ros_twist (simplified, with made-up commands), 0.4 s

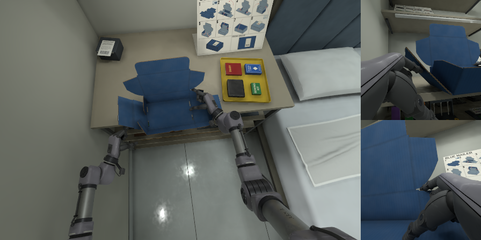R 603 -131 843, 46 76 -45, 82 -17 55, 66, tips 17 -6 124, 26 107 124, 5 44 74, -11 40 66, -27 37 60. L 469 197 825, 58 -65 -49, -71 -11 -70, 69, tips 15 12 123, 25 -100 126, 5 -44 74, -11 -40 66, -27 -37 60. Base. Head -9 69. Camera 216 -8 1576, 36 -5 -93, -15 -99 0

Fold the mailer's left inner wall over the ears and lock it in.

right_twist: {linear: {x: 0.000, y: 0.000, z: 0.000}, angular: {x: 0.00, y: 0.00, z: 0.00}}
right_gripper: {position: 0.075}
right_thumb: {thumb_x: 0.000, thumb_y: 0.000, thumb_z: 0.000}
right_index: {index_x: 0.000, index_y: 0.000, index_z: 0.000}
right_middle: {middle_x: 0.000, middle_y: 0.000, middle_z: 0.000}
right_ring: {ring_x: 0.000, ring_y: 0.000, ring_z: 0.000}
right_little: {little_x: 0.000, little_y: 0.000, little_z: 0.000}
left_twist: {linear: {x: 0.008, y: -0.119, z: 0.073}, angular: {x: -0.48, y: 0.30, z: 0.15}}
left_gripper: {position: 0.072}
left_thumb: {thumb_x: 0.000, thumb_y: 0.000, thumb_z: 0.000}
left_index: {index_x: 0.001, index_y: -0.006, index_z: -0.003}
left_middle: {middle_x: 0.000, middle_y: 0.000, middle_z: 0.000}
left_ring: {ring_x: 0.000, ring_y: 0.000, ring_z: 0.000}
left_little: {little_x: 0.000, little_y: 0.000, little_z: 0.000}
cmd_vel: {linear: {x: 0.000, y: 0.000}, angular: {z: 0.000}}
head: {pan: 0.00, tilt: 0.00}
